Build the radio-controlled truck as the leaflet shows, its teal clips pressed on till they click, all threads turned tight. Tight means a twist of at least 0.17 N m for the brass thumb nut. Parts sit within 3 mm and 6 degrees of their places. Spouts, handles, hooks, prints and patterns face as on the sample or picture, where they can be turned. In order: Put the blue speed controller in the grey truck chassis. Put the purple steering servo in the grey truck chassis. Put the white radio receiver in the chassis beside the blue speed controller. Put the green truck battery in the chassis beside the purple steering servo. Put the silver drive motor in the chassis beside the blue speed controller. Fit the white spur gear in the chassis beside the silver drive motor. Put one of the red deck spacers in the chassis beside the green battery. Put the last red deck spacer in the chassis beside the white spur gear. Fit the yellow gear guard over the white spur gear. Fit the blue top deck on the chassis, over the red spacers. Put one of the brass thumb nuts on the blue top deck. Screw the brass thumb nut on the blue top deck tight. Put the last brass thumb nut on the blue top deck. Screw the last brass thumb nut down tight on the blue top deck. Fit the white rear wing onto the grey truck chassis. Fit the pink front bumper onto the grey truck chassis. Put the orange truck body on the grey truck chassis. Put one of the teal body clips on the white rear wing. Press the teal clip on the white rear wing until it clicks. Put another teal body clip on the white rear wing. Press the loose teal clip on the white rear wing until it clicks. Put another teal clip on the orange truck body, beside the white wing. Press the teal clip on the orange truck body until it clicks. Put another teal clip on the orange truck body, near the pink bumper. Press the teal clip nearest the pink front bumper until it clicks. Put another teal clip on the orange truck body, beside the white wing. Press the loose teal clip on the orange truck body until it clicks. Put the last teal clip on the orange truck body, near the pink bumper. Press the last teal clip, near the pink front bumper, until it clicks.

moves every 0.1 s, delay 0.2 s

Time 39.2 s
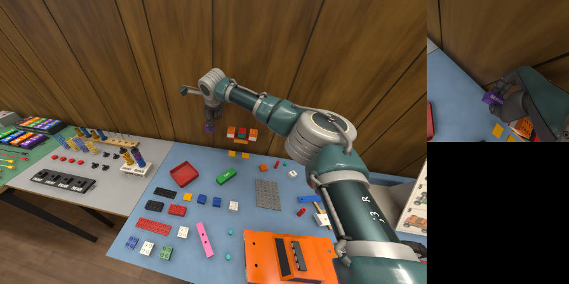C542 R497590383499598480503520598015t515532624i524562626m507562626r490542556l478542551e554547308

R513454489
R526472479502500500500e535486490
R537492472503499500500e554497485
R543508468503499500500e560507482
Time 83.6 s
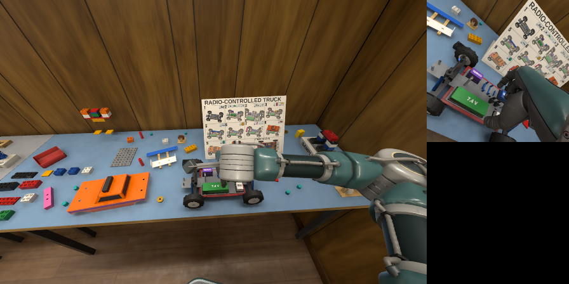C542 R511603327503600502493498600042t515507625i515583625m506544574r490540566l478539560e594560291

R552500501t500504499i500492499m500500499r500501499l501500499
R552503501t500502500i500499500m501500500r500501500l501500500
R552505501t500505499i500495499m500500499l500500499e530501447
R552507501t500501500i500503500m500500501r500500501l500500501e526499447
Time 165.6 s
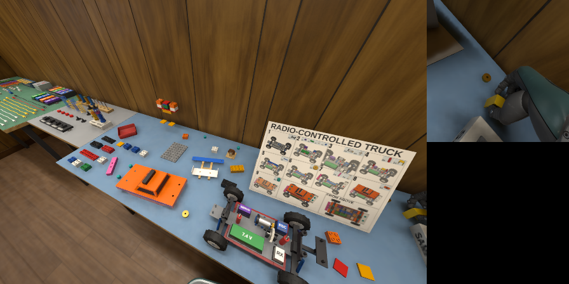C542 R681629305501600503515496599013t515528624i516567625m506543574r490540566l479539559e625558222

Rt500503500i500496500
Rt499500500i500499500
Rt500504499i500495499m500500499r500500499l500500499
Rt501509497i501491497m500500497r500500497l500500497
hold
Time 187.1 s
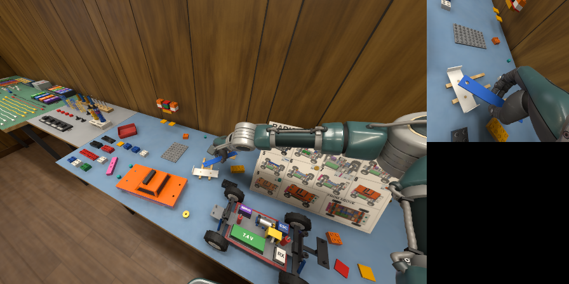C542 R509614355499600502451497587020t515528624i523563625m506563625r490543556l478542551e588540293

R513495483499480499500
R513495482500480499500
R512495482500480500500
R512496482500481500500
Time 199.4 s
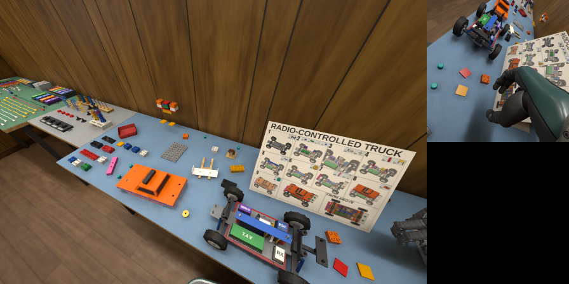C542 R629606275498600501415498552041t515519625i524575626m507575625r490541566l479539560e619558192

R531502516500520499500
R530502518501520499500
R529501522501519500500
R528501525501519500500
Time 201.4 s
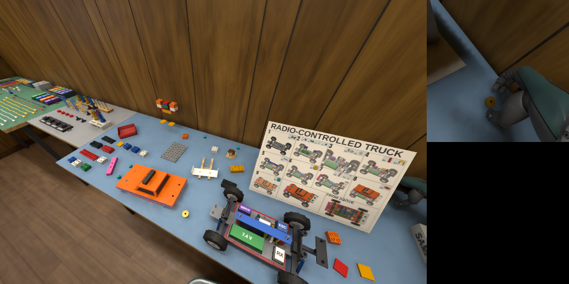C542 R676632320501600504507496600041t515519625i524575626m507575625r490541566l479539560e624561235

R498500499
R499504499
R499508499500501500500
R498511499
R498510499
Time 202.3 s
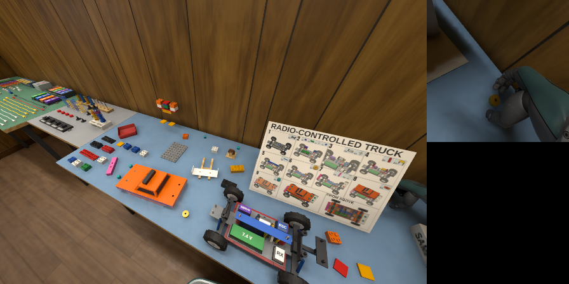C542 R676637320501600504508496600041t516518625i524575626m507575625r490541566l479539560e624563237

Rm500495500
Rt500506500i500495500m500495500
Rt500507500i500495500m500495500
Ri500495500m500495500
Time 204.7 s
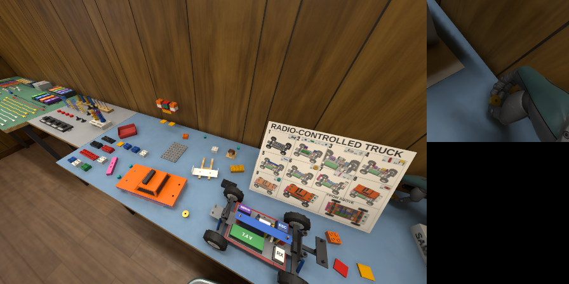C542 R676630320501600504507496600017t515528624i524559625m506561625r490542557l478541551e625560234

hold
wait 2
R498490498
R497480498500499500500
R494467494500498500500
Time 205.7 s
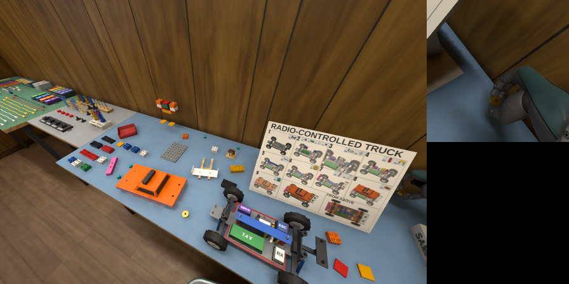C542 R674619318500600504505496600017t515528624i524559625m506561625r490542556l478541551e625557228

R465483460499487500500t501515496m500493497
R463491459499486500500t501516495i498492497m500492496
R461495460499486501500t502517495i498491497
R457498465499485501500
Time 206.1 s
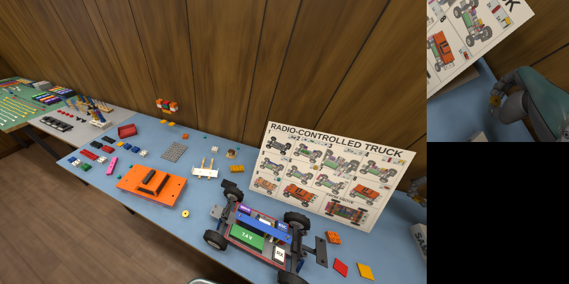C542 R663607304501600503490497599017t515528624i524559625m506561625r490543556l478542551e624556210

R452499472499483501500
R449499482499481500500
R448499492499480500500
R448499502499480501500
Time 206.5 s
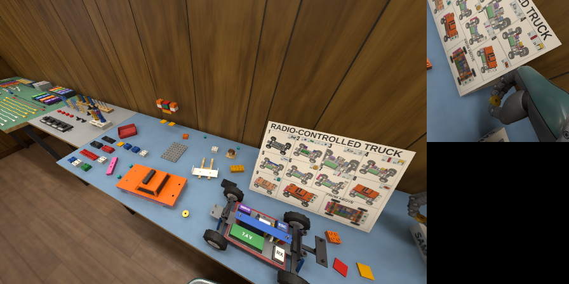C542 R646606290500600502469498595016t515528624i523559625m506560625r490543556l478542551e620556194

R448499510499480501500
R448499518499481501500t502515496i499493498m500493497
R449499523500481500500t501512497i499494498m500494498
R451499527500481500500
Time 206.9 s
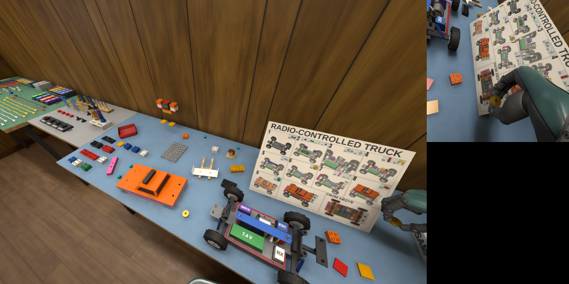C542 R625606290500600501444500583016t515528624i523559625m506560625r490543556l478542551e619556193

R453498529500482500500
R453498531500483501500
R453498531500483501500
R454499530500483500500
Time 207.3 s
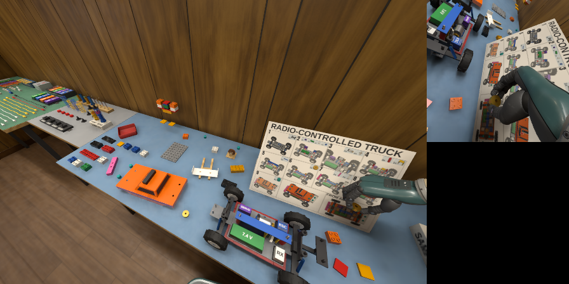C542 R605605301501600500424500565017t515528624i523559625m506561625r490543556l478542551e623555206

R455499529500483500500
R458498527501484500500
R463498524501486500500
R471499517500489500500
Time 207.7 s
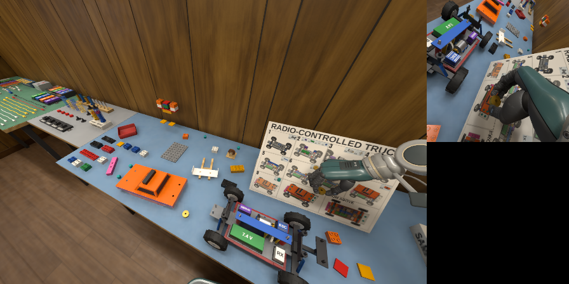C542 R586605314500600500410500544017t515528624i523559625m506561625r490543556l478542551e625556226

R480499511500493500500
R490499505
R496499501501499501500
hold
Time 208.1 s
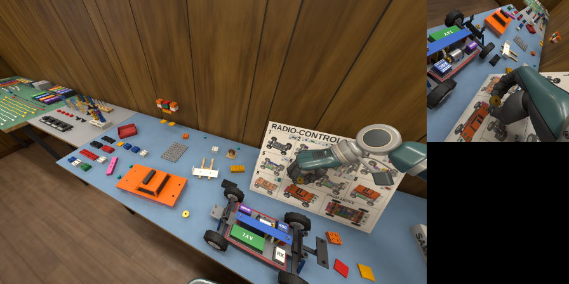C542 R574605321500600500404500529017t515528624i523559625m506561625r490543556l478542551e624556241

hold
hold
hold
hold
R500500500500500499500
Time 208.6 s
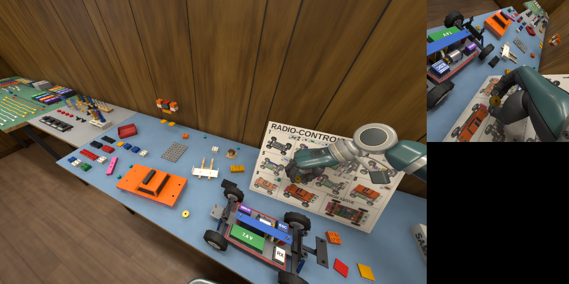C542 R573605322499600501404499528017t515528624i523559625m506561625r490543556l478542551e624556242

hold
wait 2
B499502498
Rt503512497 B496509491
B491520482
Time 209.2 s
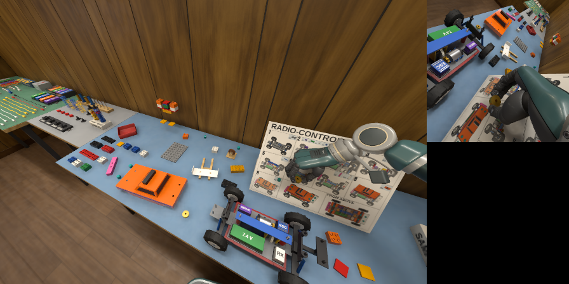C542 R574605322500600501404500528017t515528624i523559625m506561625r490543556l478542551e624556242

B486531472
B482541464
B479549457
B476555451
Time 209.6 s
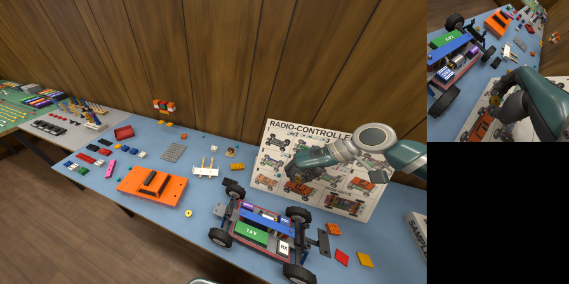C542 R573605322500600500404500528017t516528624i523559625m506560625r490543556l478542551e625556244

B475560447
B474563444
Rt500512497 B474564443
B474563443
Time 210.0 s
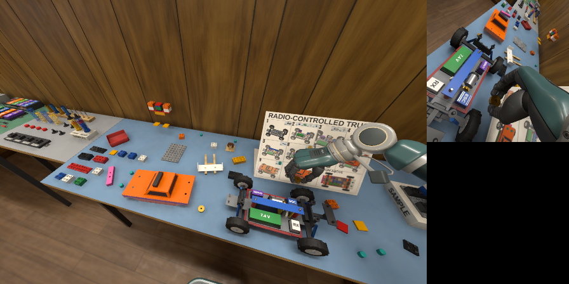C542 R573605322500600501404500528017t516528624i523559625m506560625r490543556l478542551e626556246

B475560445
B477556449
B479549456
B482542463
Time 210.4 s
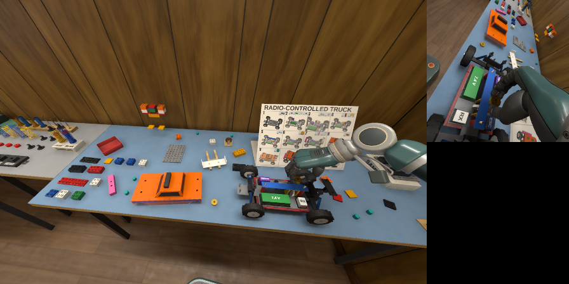C542 R574605323500600501404500528017t515528624i523559625m506560625r490543556l478542551e627556246

B485533471
B490523479
B495512488
hold
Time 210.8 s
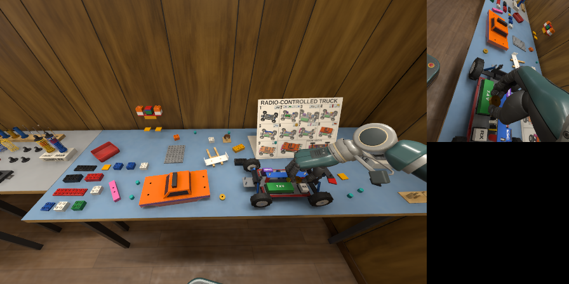C542 R574605323500600501404500528017t515528624i523559625m506560625r490543556l478542551e626557243

hold
hold
hold
hold
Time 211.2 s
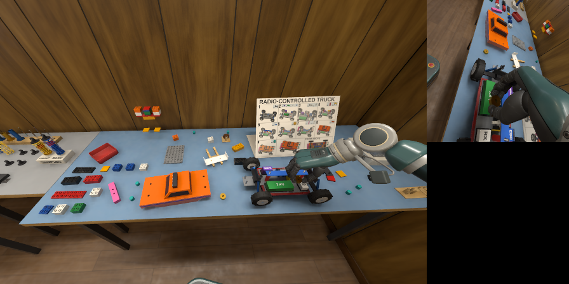C542 R574605323500600500404500528017t515528624i523559625m506560625r490543556l478542551e624556242

hold
hold
hold
R496499502500493500500
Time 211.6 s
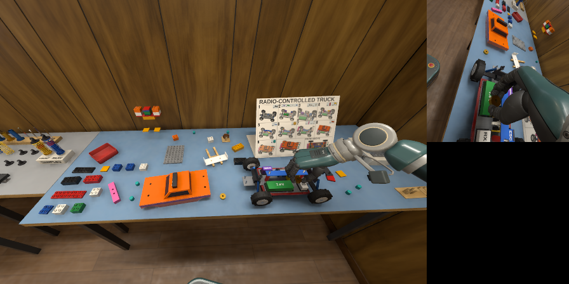C542 R574605322500600501404500528017t515528624i523559625m506560625r490543556l478542551e624556242

R493499505500486500500
R491499508500482500500
R491499508500480501500
R491499508501480501500
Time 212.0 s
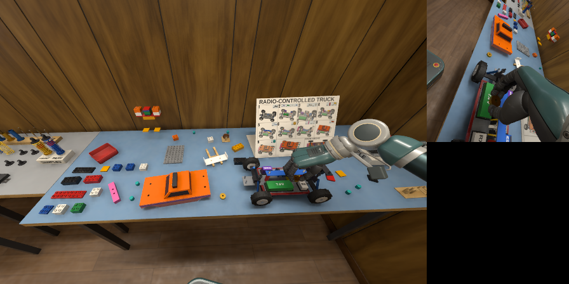C542 R572605324500600501401500515017t515528624i523559625m506560625r490543556l478542551e623557246

R491499507501480500500
R490498507500480500500
R490498507500480500500e489499525
R490499507500481500500e488497525
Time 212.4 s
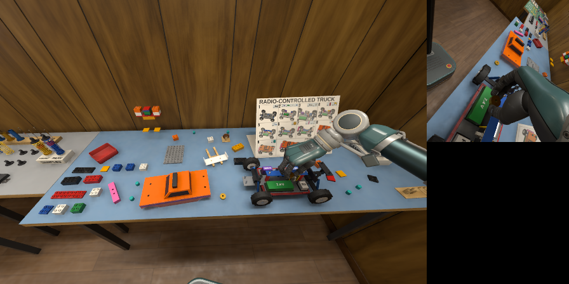C542 R569604327499600501401499486017t515528624i523559625m506560625r490543556l478542551e620558256

R490499506500481500500
R490499506500480500500
R490499506500480500500
R490500506500480501500
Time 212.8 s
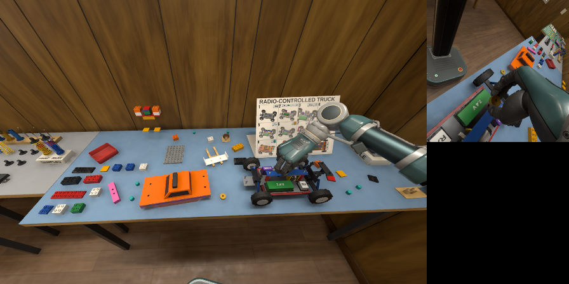C542 R565604330498600501409498459017t515528624i523559625m506560625r490543556l478542551e615557266

R490500506500480501500
R490500506501480500500
R490501506501481500500
R491502506500481500500e482498521
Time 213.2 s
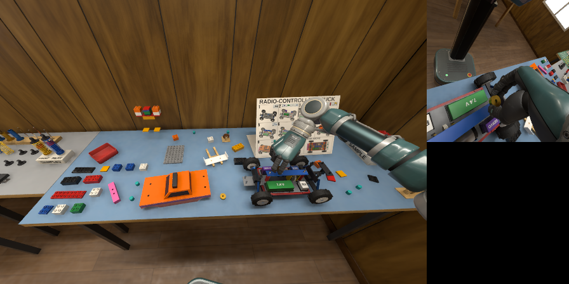C542 R561604333496600500424497435017t515528624i523559625m506560625r490543556l478542551e608558276

R491504506500481500500e482499519
R492507505500483500500e484500516
R494511503500487500500e488501511
R497508501500493500500e493499507
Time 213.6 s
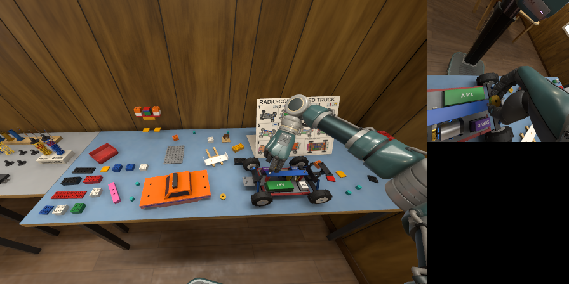C542 R558606336496600500445498416017t515528624i523559625m506560625r490543556l478542551e601559284

hold
hold
hold
R497501498499500499500
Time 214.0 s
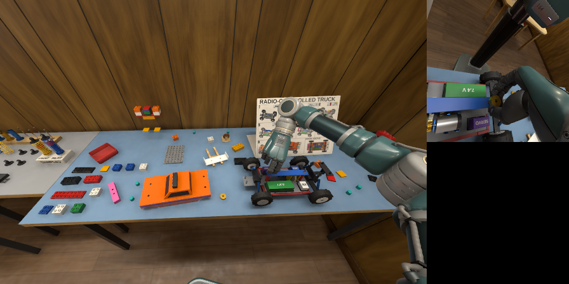C542 R557608337496600499453497412017t515528624i523559625m506560625r490543556l478542551e598558287

R497504497499500498500
hold
hold
hold
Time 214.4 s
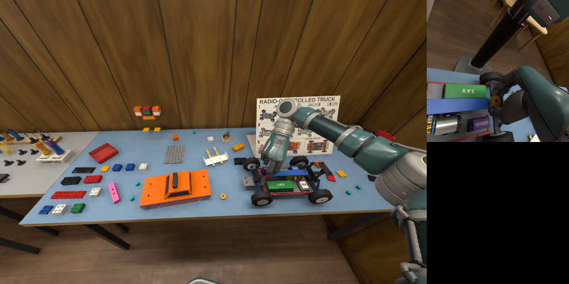C542 R557609336497600498453497412017t515528624i523559625m506560625r490543556l478542551e598558287

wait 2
R499500500499500499500
R499501500
R499502499
R499503499
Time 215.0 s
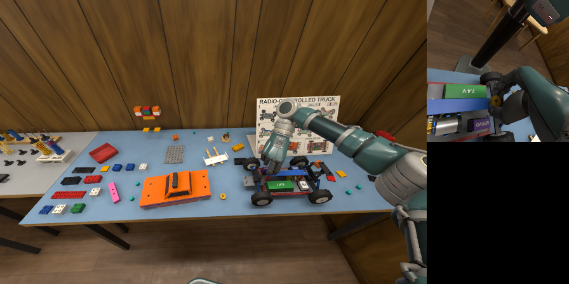C542 R557610336498600498453497412017t515528624i523559625m506560625r490543556l478542551e598558288

R499504499
R499505499
R499505499
R499503499
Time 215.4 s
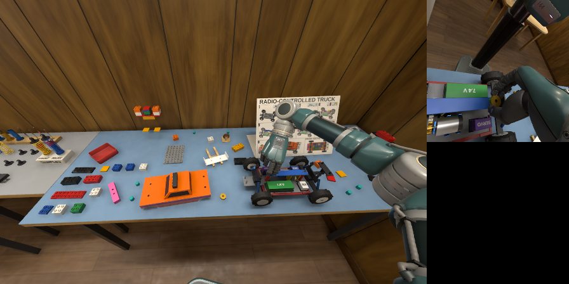C542 R557611336498600497453497412017t515528624i523559625m506560625r490543556l478542551e597559288

hold
hold
R499500499500501500500
R499500500500503500500
R498499500501512500500
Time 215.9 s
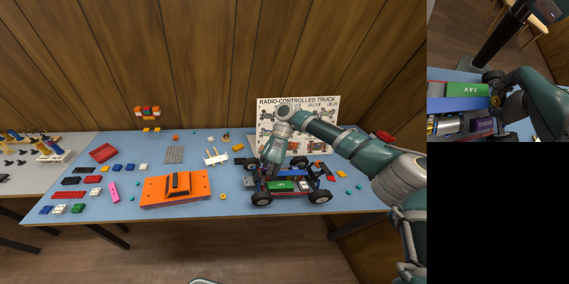C542 R557612336498600497453497412017t515528624i523559625m506561625r490543556l478542551e597559288

R498500500501524500500
R498500500500537500500t502514496m499492496e521501478
R498500500500546500500t502512497i499495499m500493497
R499499500500551500500t502514496i499494498
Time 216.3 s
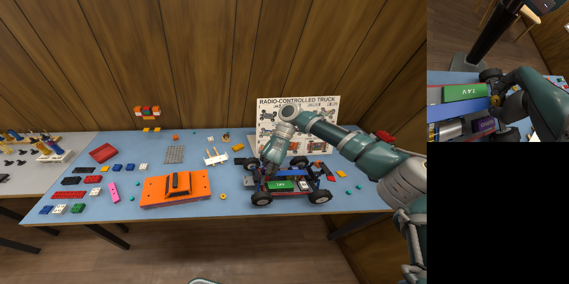C542 R557613336498600498438497421017t515528624i523559625m506561625r490543556l478542551e600560285

R499499500501552501500t502515496i499493498m500492497e530498459
R499500500501552500500t502517495i499491497m499491496
R500499500501551500500
R500500500501550500500
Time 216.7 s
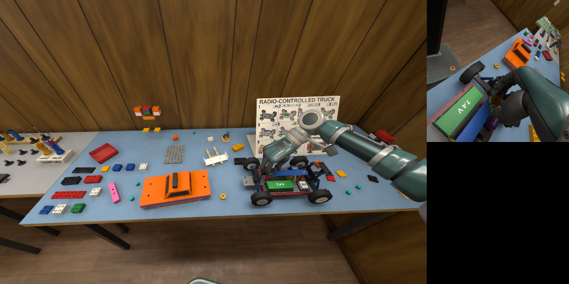C542 R556613337497600500402497479017t515528624i524559625m507561625r490543556l478542551e612560271

R500500500501548500500m499490495e515489467
R500499500501544500500
R500500499500540500500
R500500499500538500500
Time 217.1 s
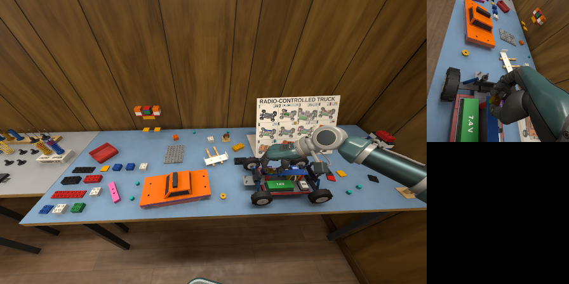C542 R557612337498600502413497548016t515529624i524559625m506561625r490543556l478542551e620557256

R500500499500538499500
R500500499500538499500
R500500499500540499500
R499500499500543499500
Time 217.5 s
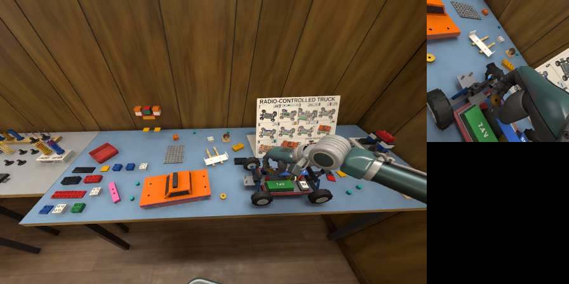C542 R557612337498600503451497587016t515529624i524559625m506561625r490543556l478542551e622554251

R499500499500547499500
R499499499500550499500
R499499499500552499500
R499499499500552499500e473505546
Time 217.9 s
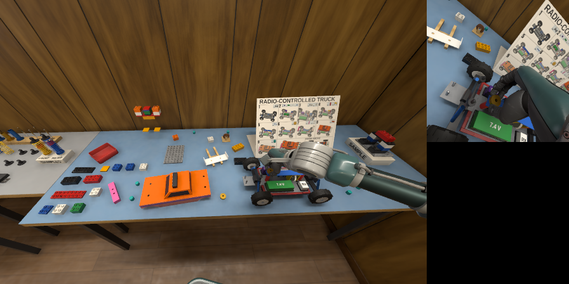C542 R557613337500600503510497599016t515529624i524559625m506561625r490543556l478542551e619555258

R499499499500552499500
R498500499499552499500e465491545
R498500499498552499500
R498499499498552499500
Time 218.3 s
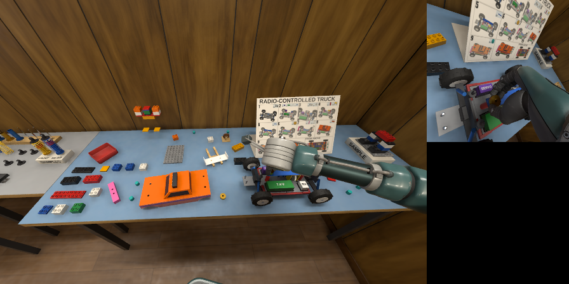C542 R557612337501600503574497567016t515529624i524559625m506561625r490543556l478542551e608558276

R498500499499550499500
R497499499499542499500e466442523
R497499499499532499500t504516496i497491497m500490496e473445515
R498498499500518500500
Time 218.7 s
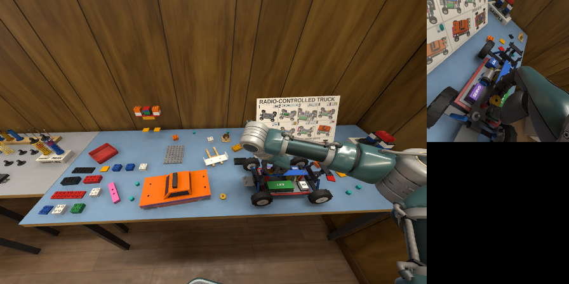C542 R557613337503600501600497500016t515529624i524559625m506561625r490543556l478542551e595555289

hold
hold
R498499499499500500500
Rt502510497i499493497m499493497
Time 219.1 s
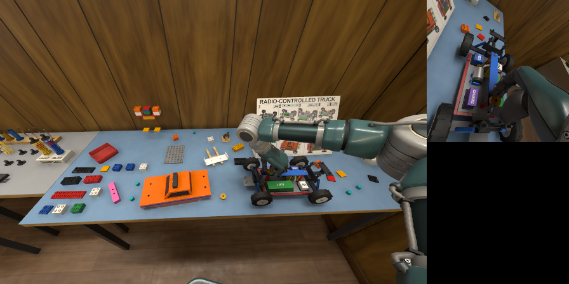C542 R557612337503600500596497471016t516529624i523559626m507561625r490543556l478542551e589541293

Rt501508498i499495498m499495498
R497500499500499500500t500502499i500498499m500498499e497495501
R497499499500498500500t500499500i500501500m501500500e496492501
Rm501501500
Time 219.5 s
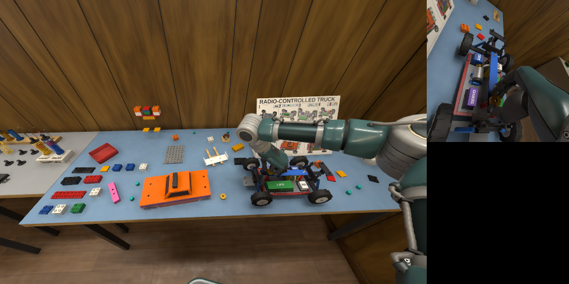C542 R556612337503600500596497471017t516529624i523560625m506561625r490543556l478542551e589541293

R497500500500496500500t500498500i499501500m500501500
R498499500500486500500t500497500i499501500m500502499
R499499499500475500500t500495500i499506499m500505499r500499502l500499501
R499499498500462500500t500498500i500507499m500505499r500499504l500499503
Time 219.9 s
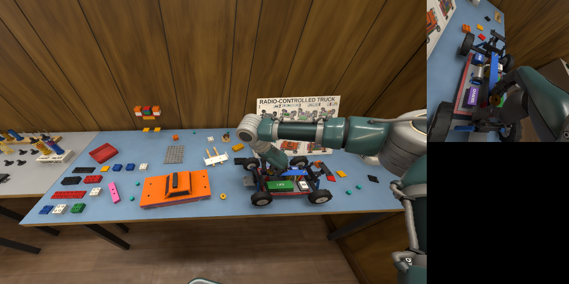C542 R556612337503600500596497474021t516528624i523563626m507564626r490543556l478542551e588539293

R499498498500453500500i501507499m499504500l500499503e522488479
R500498498500449500500t499501500i501502500r500499506l501499506
R500498499500449500500m500500501l500500504e530491468
R499499499500448500500r500500503l500500503
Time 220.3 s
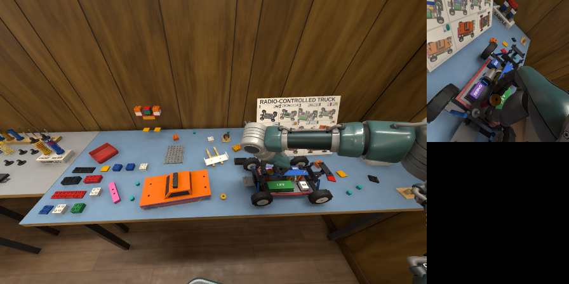C542 R556612337503600501597497523030t516524624i523570625m507569625r490542559l478540553e594536288

R499498499500448500500i500499500m500499500r500500502l500500502e534500458
R499499498500448500500r500500502
R499499499501449500500e529505455
R500499499501452500500
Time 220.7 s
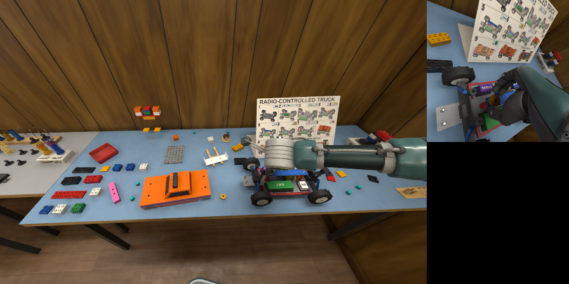C542 R556612337502600503555497583030t515525624i524569625m507569626r490541564l478540558e607534273

R500499499500456501500r500499501l501499501
R500500500500462501500e509497479
R500500500500468501500
R500499500500472500500
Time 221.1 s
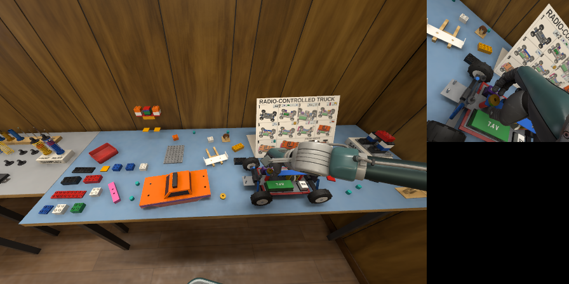C542 R556612337501600503489497599029t515525624i524569625m506569625r490541565l478540559e616535258

R500499500500473500500e505509494
R500499501501472500500e507525497
R500500500500471500500e509534497
R499499500500470500500e505535503
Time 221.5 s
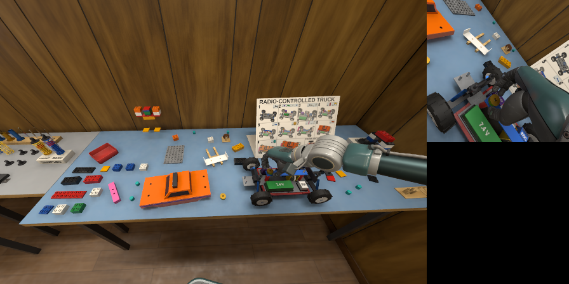C542 R557612337499600503448497586029t515525624i524569625m506569625r490540566l479539560e617534255

R499500499500466500500e501536509
R499500499500458500500
R499500499500452500500
R498499500501449501500
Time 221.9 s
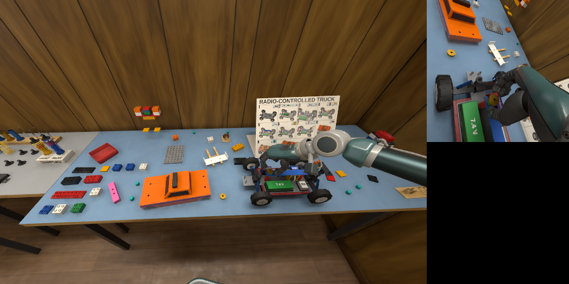C542 R557612338498600502417497556029t515525624i524569625m506569625r490540566l479539560e619548256

R498500500501448500500e477507541
R498500500500448500500
R498500500500448499500
R499501499500447499500
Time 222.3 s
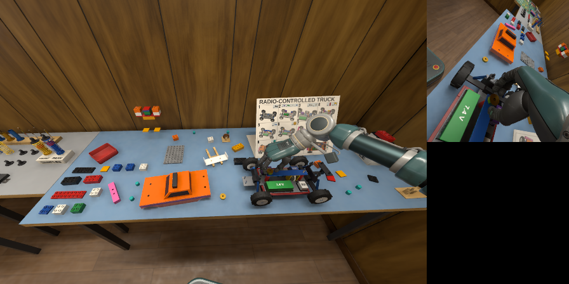C542 R557612337496600500401496489029t515525624i524569625m506569625r490540566l479539560e613554269

R499501499500447499500
R499501500500448499500
R499501500501451498500
R499500500501460498500
